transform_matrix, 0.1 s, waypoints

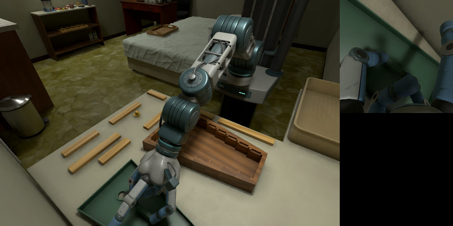R 862 122 30, 61 4 -79, 6 -100 0, 45, tips 0 -34 158, 107 0 151, 0 30 159, 24 0 98. Base. Camera 973 308 507, -59 -51 -63, -64 76 -1
matrix: 0.792 0.061 0.608 0.862 0.049 -0.998 0.036 0.122 0.609 0.002 -0.793 0.030; gripper: 0.045; thumb: 0.000 -0.034 0.158; index: 0.107 0.000 0.151; middle: 0.000 0.030 0.159; ring: 0.024 0.000 0.098
base: 0.000 0.000 0.000

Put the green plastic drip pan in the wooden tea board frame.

matrix: 0.785 0.066 0.616 0.855 0.051 -0.998 0.042 0.123 0.617 -0.001 -0.787 0.072; gripper: 0.030; thumb: 0.000 -0.023 0.154; index: 0.106 0.000 0.151; middle: 0.000 0.016 0.154; ring: 0.023 0.000 0.098
